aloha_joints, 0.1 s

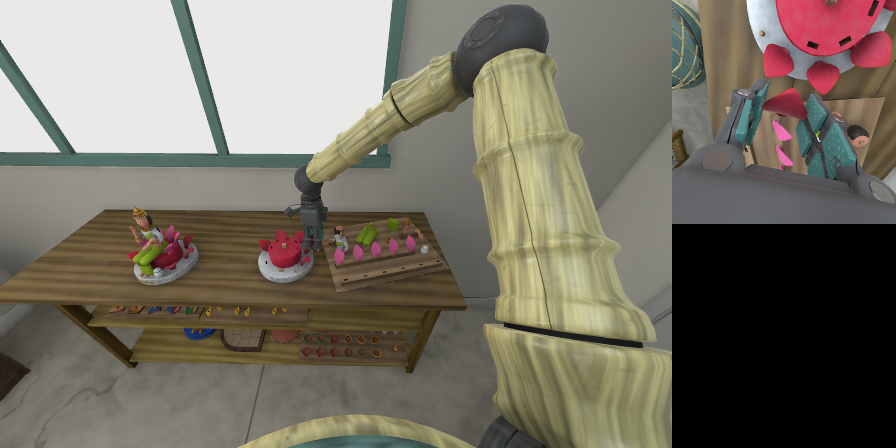R joints 130 21 29 101 -50 -49 -21, 754 -163 141, -2 -1 -100, 90 -43 -1, 45. Torso joints 640. Base. Head -19 38. Camera 132 -28 701, 75 -25 -61, -32 -95 0
[2.265, 0.372, 0.500, 1.769, -0.877, -0.858, -0.368, 0.40, 0.640, 0.000, 0.000, 0.000, -0.329, 0.660]

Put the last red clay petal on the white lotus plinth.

[2.211, 0.309, 0.585, 1.698, -0.873, -0.892, -0.484, 0.31, 0.639, 0.000, 0.000, 0.000, -0.328, 0.660]
